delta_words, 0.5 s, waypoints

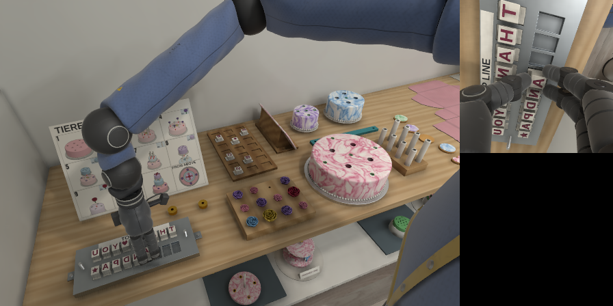R -245 660 418, -2 100 -6, 48 -4 -87, 14, tips 0 -18 176, 15 17 178, -15 20 178. Camera 1563, -2 64 77, 100 3 0

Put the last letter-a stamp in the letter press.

R down 9 away 1 tipaway 0 close 14t500505498i500497499m500493498
